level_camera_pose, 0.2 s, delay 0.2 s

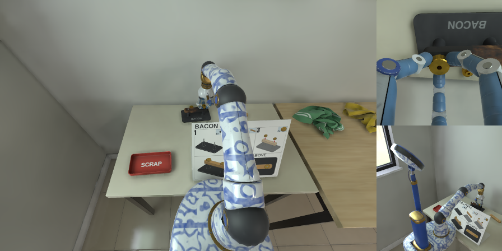R 100 651 670, -1 100 0, -91 -1 41, 22, tips 0 -19 146, 17 9 146, -17 9 146. Base. Head -1 52. Camera 1597, 0 79 62, 100 0 0
R525663417499600500409499541022t500500500i500500500m500500500 B500500500 E500500

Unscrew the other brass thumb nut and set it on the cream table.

R525662418499600500409499459008t500511495i487493493m514492493 E499500
